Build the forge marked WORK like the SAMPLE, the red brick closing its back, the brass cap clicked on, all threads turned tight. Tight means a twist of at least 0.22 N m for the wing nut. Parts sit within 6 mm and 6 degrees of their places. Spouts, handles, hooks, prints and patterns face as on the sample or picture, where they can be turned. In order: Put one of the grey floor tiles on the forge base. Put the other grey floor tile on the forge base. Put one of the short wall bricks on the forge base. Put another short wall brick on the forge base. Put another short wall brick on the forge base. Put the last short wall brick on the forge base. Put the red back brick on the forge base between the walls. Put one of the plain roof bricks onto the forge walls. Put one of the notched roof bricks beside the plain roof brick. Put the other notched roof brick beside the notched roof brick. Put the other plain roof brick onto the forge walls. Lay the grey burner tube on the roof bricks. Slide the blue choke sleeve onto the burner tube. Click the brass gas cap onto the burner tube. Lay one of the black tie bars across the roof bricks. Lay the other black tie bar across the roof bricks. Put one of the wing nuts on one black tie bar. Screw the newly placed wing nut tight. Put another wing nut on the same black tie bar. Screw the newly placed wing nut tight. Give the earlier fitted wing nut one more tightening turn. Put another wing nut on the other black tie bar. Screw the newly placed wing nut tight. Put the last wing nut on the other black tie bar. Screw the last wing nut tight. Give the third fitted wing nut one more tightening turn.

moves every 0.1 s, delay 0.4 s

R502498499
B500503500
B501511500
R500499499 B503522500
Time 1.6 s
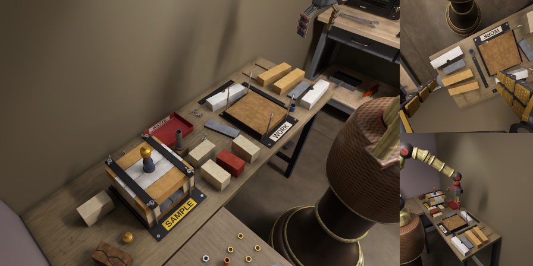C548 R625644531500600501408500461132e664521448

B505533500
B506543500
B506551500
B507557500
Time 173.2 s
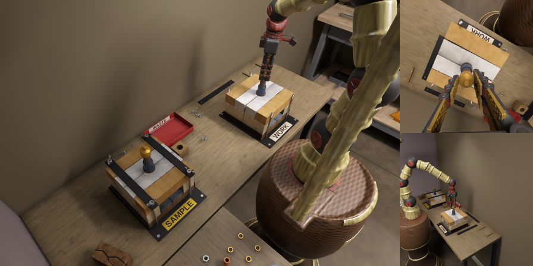C548 R574678504499600501476500403034e600556416

R500499499
R500500499
R501500499
hold
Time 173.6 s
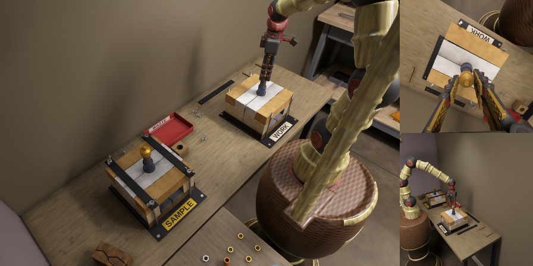C548 R575678503499600501476501403034e600556415

hold
hold
hold
R501499498
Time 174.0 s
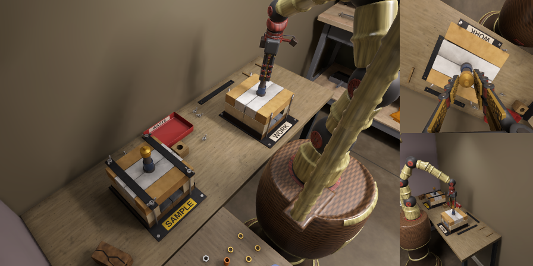C548 R575678503499600501476501403034e600556416

hold
hold
R501500498500500500510
R501500498500500500508
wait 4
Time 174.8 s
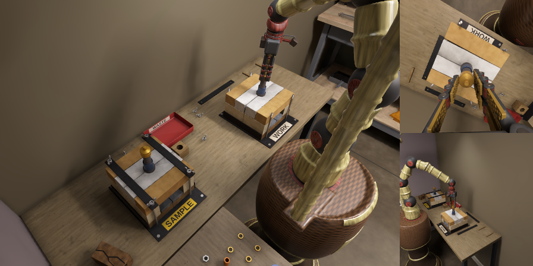C548 R575678503499600501476501403034e600556415

R500491500
R501478500
R501462499
R501450499
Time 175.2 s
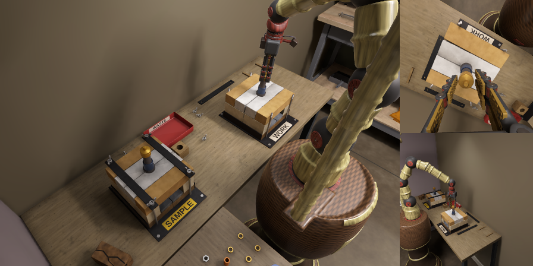C548 R575678503499600501476501403042e600556416

R503459509500504500500
R509485526499509500500
R513514539499513500500
R515532543499514500500
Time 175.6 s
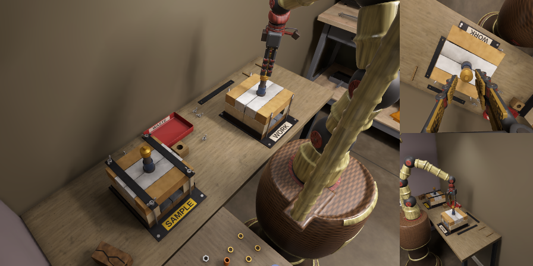C548 R575668503499600501476501403042e601554412

R515539541500514499500
R515541538501513499500
R515540537501513500500
R515540536501513500500
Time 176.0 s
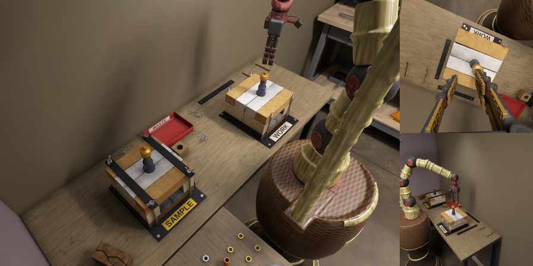C548 R578664514499600501463500407042e601555418

R514542536501513500500
R512545535501513500500
R510548530501511500500
R508551523502508500500
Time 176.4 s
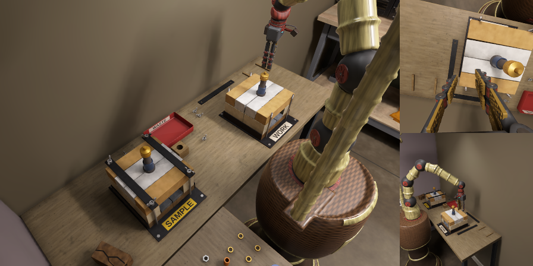C548 R584681531499600500446499416042e599562437

R506553514502505500500
R503553505
R501550500501501499500
R500545498
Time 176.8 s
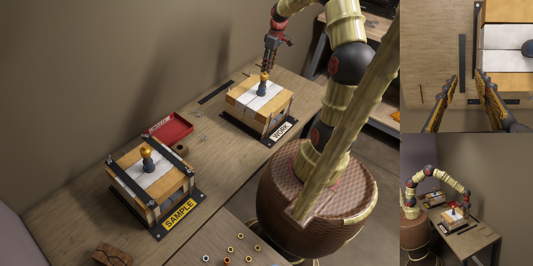C548 R589701545499600499433499426042e599573455

R500538498
R500529499
R500519498
R500508498
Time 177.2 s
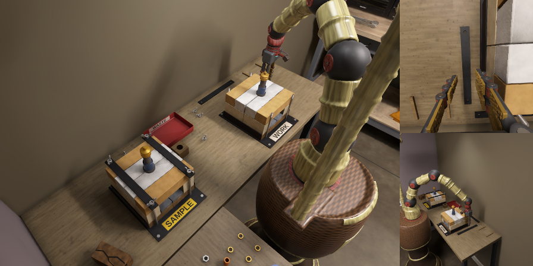C548 R590722548500600500430500428042e599584467

hold
hold
hold
hold
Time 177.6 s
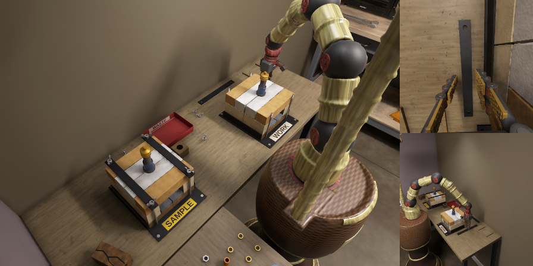C548 R590734548500600500430500428042e598591472

hold
R499497499
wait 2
R500498498
hold
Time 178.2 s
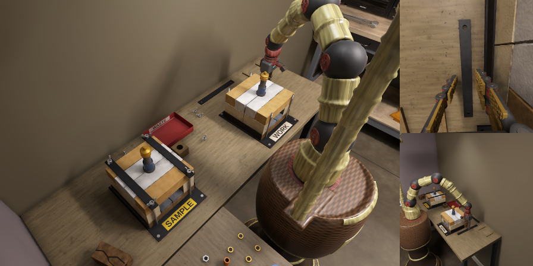C548 R590734548500600500430500428042e598592472

R500499498
R500505499
R500511499500500501500
R500512498
R500509498
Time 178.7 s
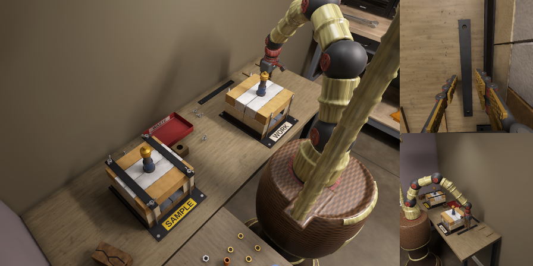C548 R590733548500600500430500428042e598591472

R500504498
hold
hold
R500498499500500500473
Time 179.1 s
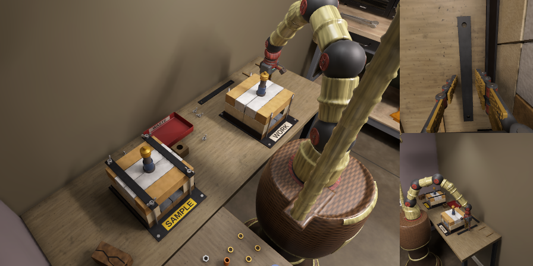C548 R590738548499600500430499428042e598594474

hold
hold
hold
hold
hold
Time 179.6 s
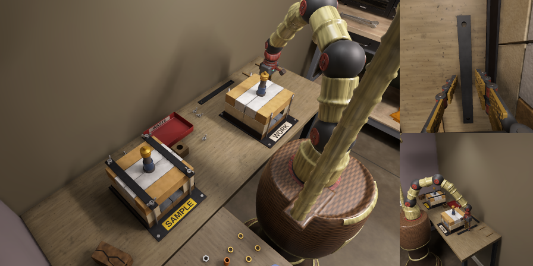C548 R590739548499600500430499428042e598595474

hold
hold
hold
hold
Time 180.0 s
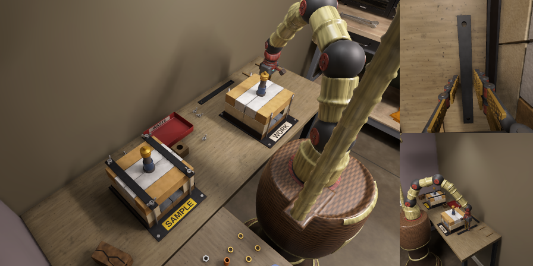C548 R590739548499600500430499428031e598595474

hold
hold
R500486499
R500472499
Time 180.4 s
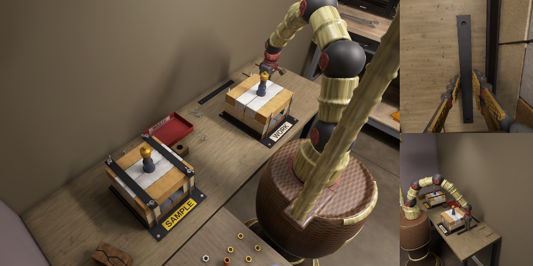C548 R590739548499600500430499428027e598595474

R499456500501500500500
R500447498
R500442498
R501443496
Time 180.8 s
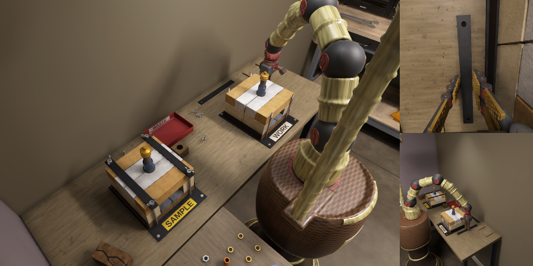C548 R590736548499600500430499428027e598594474

R501446489
R502449481
R503457470
R504467461
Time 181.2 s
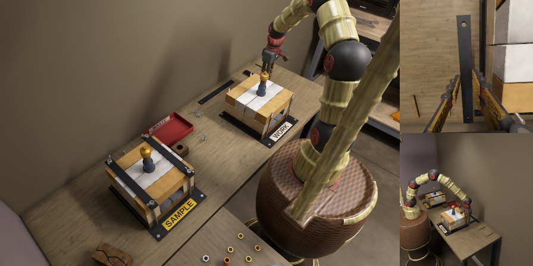C548 R590716548499600501430500428027e599583465

R505479459
R504487463
R504494470
R503497476
